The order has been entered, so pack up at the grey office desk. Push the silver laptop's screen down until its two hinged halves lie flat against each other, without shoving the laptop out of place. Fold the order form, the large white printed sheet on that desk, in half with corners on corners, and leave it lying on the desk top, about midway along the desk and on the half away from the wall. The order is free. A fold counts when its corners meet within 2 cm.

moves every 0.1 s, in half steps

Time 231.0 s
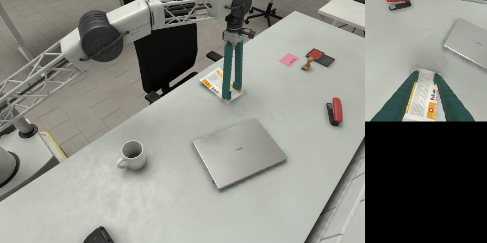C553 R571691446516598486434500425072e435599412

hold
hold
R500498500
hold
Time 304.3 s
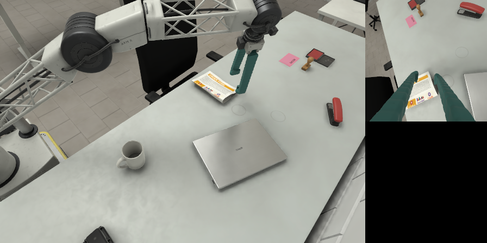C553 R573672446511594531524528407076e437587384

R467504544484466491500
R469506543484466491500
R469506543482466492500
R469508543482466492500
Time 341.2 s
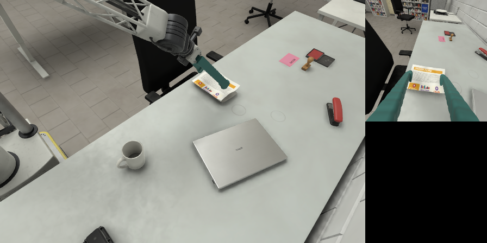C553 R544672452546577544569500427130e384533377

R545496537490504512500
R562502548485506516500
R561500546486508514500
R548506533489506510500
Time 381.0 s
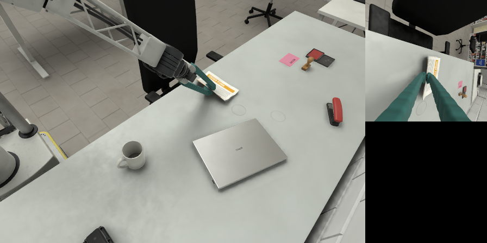C553 R542688446549574547554433551001e388536374

hold
hold
hold
hold
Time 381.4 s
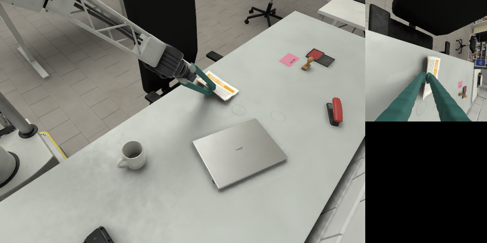C553 R542688447549574547554433551001e388536374

hold
hold
hold
hold
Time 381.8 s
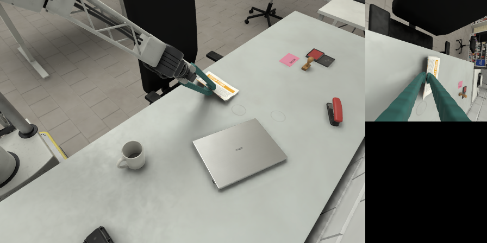C553 R542688447549574547554433551001e388536374

hold
hold
hold
hold
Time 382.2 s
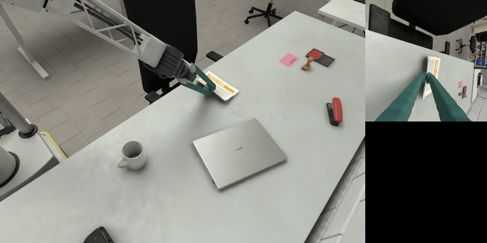C553 R542688447549574547554433551001e388536374

hold
hold
hold
hold
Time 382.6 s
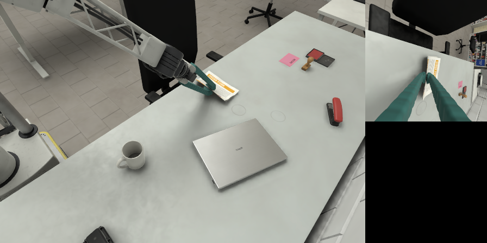C553 R542688447549574547554433551001e388536374

hold
hold
hold
hold
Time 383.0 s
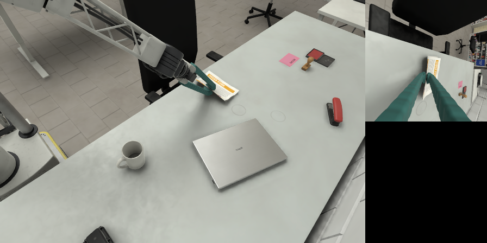C553 R542688447549574547554433551001e388536374

hold
hold
hold
hold
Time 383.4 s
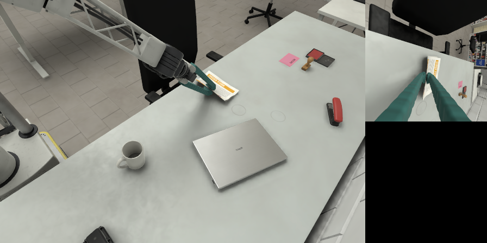C553 R542688447549574547554433551001e388536374

hold
hold
hold
hold
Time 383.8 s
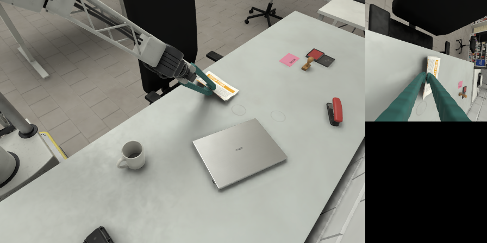C553 R542688447549574547554433551001e388536374

hold
hold
hold
hold
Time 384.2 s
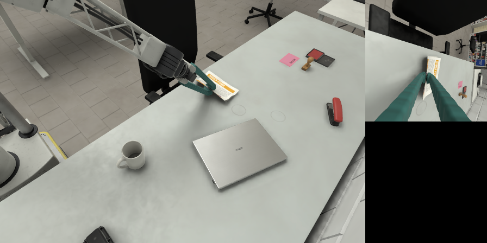C553 R542688447549574547554433551001e388536374

hold
hold
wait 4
R501486502496500506500
R504472505491500510500
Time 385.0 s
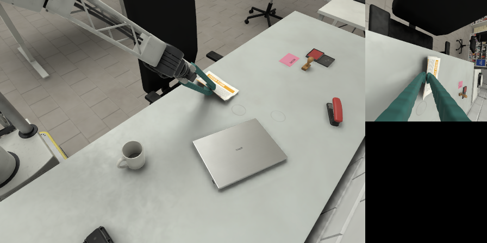C553 R542687447548575546554433551001e388536374

R504464505486498514500
R504462505485500516500
R504458505483500517500
R506450504480500520500
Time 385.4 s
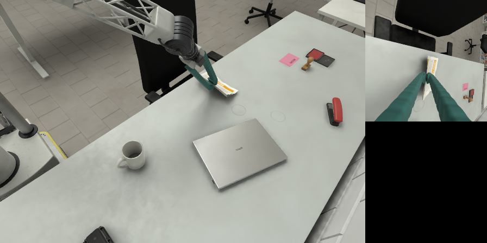C553 R543680448540583540560444557001e389537378

R504446501478500521500
R504444499475500524500
R502440499474500527500
R501448497474500527500
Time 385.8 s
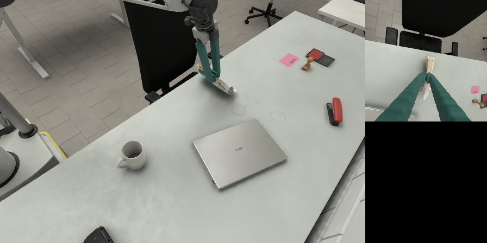C553 R544667448524594523568467565001e398545386

R497450499477500523500
R497456499480500522500
R497460499482500520500
R498468501483500519500
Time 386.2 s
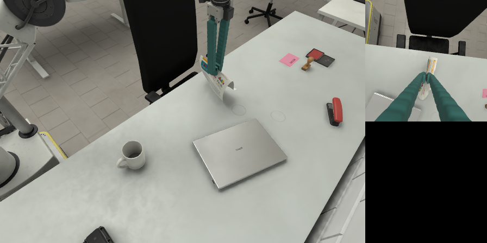C553 R544657447509599509572487568001e413561395

R496470501485498516500
R496478501488498515500
R496488499493498511500
hold
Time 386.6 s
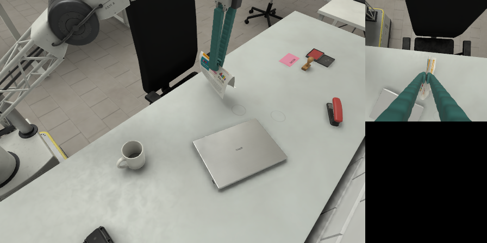C553 R544651447501600500572499569001e426579402

R496500501
R499500503499500503500
hold
R498502501
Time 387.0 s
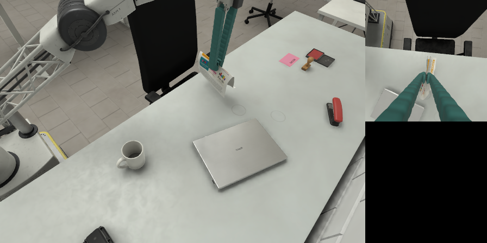C553 R544652447500600500572500569001e429583404

hold
hold
hold
hold
